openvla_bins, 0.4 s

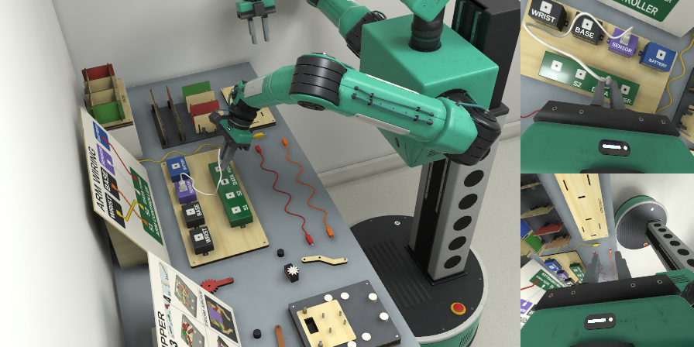R 0 -420 1783, 15 89 44, 95 -26 19, 29. L -102 -33 1595, -35 82 45, -47 -57 67, 11. Base. Camera 1143, -6 -74 -67

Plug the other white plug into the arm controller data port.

128 128 128 128 128 128 67 130 141 134 118 133 171 0 128 128 128
